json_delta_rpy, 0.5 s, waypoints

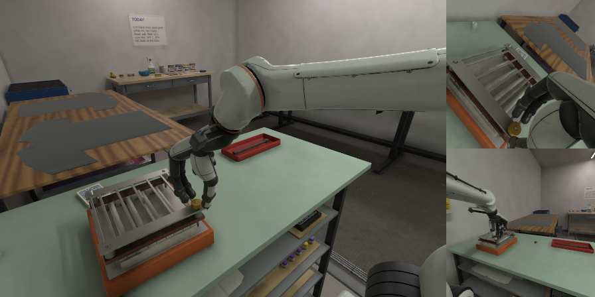R 452 150 137, -2 -1 -100, 96 27 -3, 34, tips 19 38 176, 34 93 178, 9 94 178, -14 58 83, -32 58 74. Base. Camera 57 355 468, 73 -53 -42, -60 -80 -2

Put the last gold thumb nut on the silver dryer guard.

{"arm": {"position": {"x": 38.6, "y": -27.5, "z": 35.2}, "rotation": {"roll": 0.1, "pitch": -0.4, "yaw": 0.6}, "grip": 0.27, "thumb": {"thumb_x": 1.2, "thumb_y": -1.3, "thumb_z": 0.0}, "index": {"index_x": 0.0, "index_y": 2.2, "index_z": 0.0}, "middle": {"middle_x": 0.0, "middle_y": 1.9, "middle_z": 0.0}, "ring": {"ring_x": 0.0, "ring_y": -1.5, "ring_z": 8.8}, "little": {"little_x": 1.5, "little_y": -2.6, "little_z": 8.9}}, "base": {"forward": -0.1, "left": -0.1, "turn_left": 0.0}}
